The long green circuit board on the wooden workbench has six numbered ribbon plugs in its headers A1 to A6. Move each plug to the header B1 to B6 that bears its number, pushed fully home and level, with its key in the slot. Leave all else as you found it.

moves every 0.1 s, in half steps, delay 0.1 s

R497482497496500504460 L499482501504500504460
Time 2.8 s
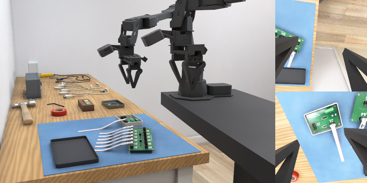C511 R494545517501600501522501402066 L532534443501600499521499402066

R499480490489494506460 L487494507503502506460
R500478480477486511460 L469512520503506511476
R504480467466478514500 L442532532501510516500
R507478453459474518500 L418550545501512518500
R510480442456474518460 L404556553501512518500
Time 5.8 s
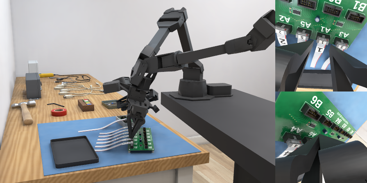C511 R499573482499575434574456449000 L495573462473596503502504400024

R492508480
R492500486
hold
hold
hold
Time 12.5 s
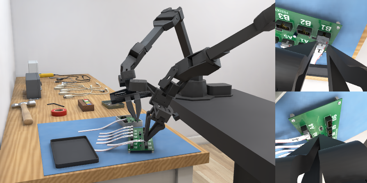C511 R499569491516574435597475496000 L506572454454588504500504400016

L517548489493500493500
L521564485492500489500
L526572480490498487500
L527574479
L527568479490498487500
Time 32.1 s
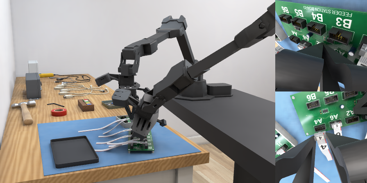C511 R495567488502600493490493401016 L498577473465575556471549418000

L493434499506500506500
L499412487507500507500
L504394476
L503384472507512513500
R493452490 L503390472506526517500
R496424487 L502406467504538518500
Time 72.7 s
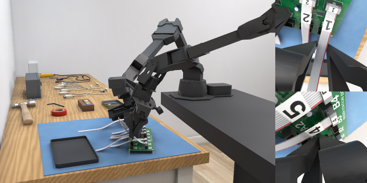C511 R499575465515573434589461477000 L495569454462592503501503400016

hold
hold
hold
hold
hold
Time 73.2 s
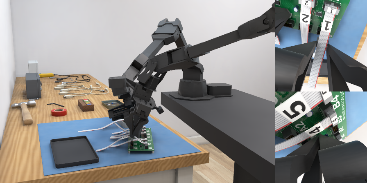C511 R499575465515573433589461477000 L496569453462593502501503400016

hold
hold
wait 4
R511532514510496499500
R506500509504498501500
R499466501499498504500
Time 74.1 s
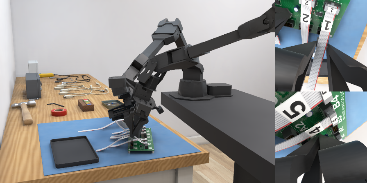C511 R499575465515573433589460477000 L496569453462593502501503400016

R492434500493498507500
R489410511491498508500
R483390528 L486440511508502509500
R477368551 L467450507506502506500
R476366569 L442456504503500503500
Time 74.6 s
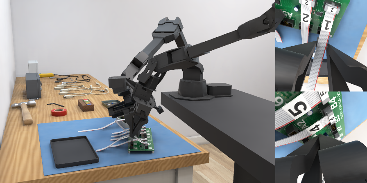C511 R499572467515574434589461477000 L496569453462593502501503400016

R478380575 L415452500
R483400568 L402456498
R487422547 L408450498
R493438524491500506500 L426448502
L466440517504500507500
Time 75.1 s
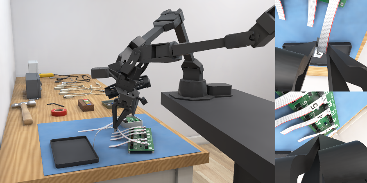C511 R495560480515573434590462478000 L482562454462593503500503400016

R499450501 L508432534506500509500
L552442555
L587450574507502507500
L611446584
L617446584
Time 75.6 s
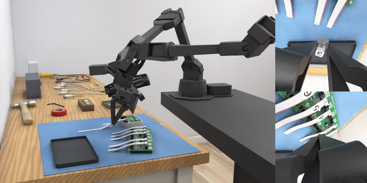C511 R495559481515573433590462478000 L484562459464593501502502400016

R497450497 L604464563
L578480539
L547484519
L523482506508502509500
L510488501506502506500
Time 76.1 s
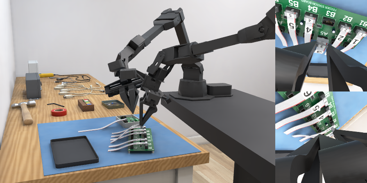C511 R495559481515573433590462478000 L503567470463593502501503400016

L503496500503500503500
L500494503
L500492503
L500492503
hold
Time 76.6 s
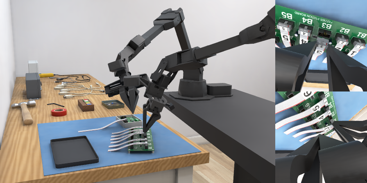C511 R495559481515573433590462478000 L505571469463593502501503400016

hold
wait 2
L497486506
L499490504
L499494504
L499496504
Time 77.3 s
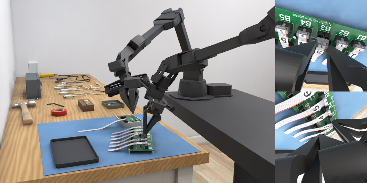C511 R495559481515573433590462478000 L506572468463593502501503400016

L500498503
L500500503
hold
L500496503
hold
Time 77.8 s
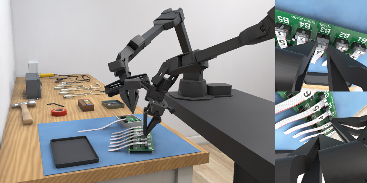C511 R495559481515573433590462478000 L506573468463593503501503400016

hold
L504512499499500499500
L509532494496500496500
L516552490493500493500
L521572485490500490500
L526578480489500489500
L527580479
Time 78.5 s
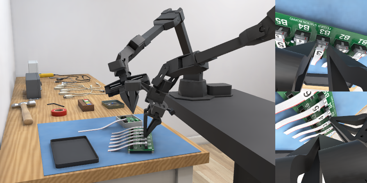C511 R495559482515573433590462478000 L506575468462593502500502400016

L527576479489498486500
L524568482490498487500
L513530490496498493500
L499492499501498499500
L496482501503498500500
L496482501
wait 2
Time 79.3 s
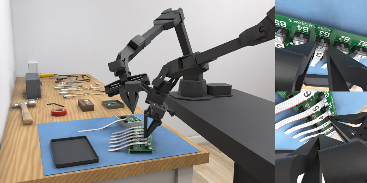C511 R495559482515573433590461478000 L506575468462593502500503400016

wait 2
R496450496491500506530 L493474504504500504510
L490462507506500506500
L490434510507502507500
L493406510508502509500
L506380509
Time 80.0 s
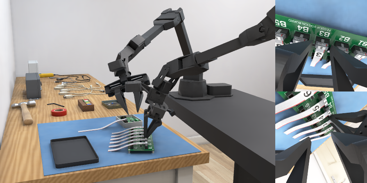C511 R495559482515573433589461478030 L506575468462593502500502400026

L520358506
L537358503510500510500
L548374497
L547396496
L537412497
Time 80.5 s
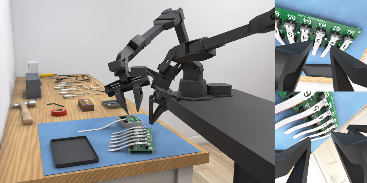C511 R495559482515573433589461478030 L511563468462592502500503400026

hold
hold
hold
hold
hold
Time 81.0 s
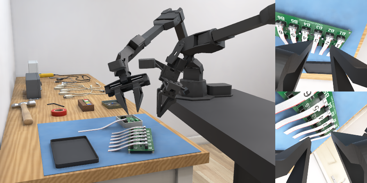C511 R495559482515573433589461478030 L516558467462592502500502400026

hold
hold
R496452496
hold
hold
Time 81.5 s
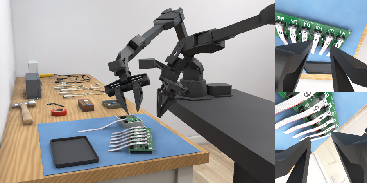C511 R495559482515573433589461478030 L516558467462592502500502400026

hold
hold
hold
hold
hold
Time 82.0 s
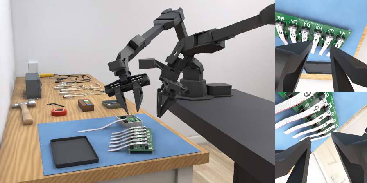C511 R495559482515573433590461478030 L516558467462592502500502400026

done
